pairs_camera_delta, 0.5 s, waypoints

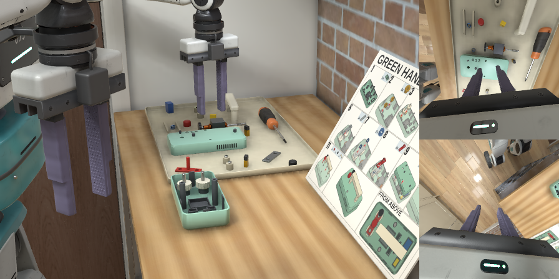R -151 66 787, 3 93 36, 57 -31 76, 49. L 4 -77 1541, 3 94 35, 90 -18 39, 41. Base. Camera 574, -3 -93 -36

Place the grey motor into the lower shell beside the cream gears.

R: position x=+0 y=+0 z=+0 rotation rx=-0.1 ry=+0.0 rz=+0.0 | L: position x=+14 y=-11 z=+67 rotation rx=+1.2 ry=+13.6 rz=+4.8 | base forward=+0 left=+0 turn_left=+0.0
